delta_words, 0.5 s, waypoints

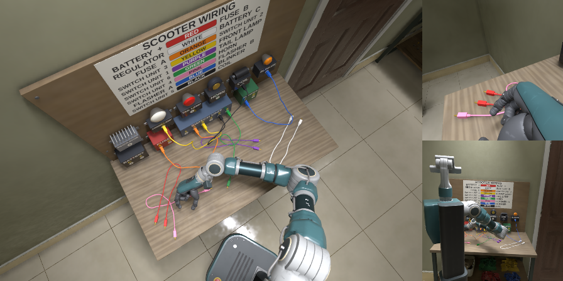R -103 1044 96, -5 70 -72, -100 2 9, 22, tips 15 21 124, 15 73 125, 6 43 74, -10 40 66, -22 39 60. Base. Camera 1127, 0 94 34, 100 0 0

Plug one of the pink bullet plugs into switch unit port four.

R left 41 down 23 near 68 ccw 17 tipleft 1 close 1t500500500i500500500m500500500r500500500l500500500 B500500500
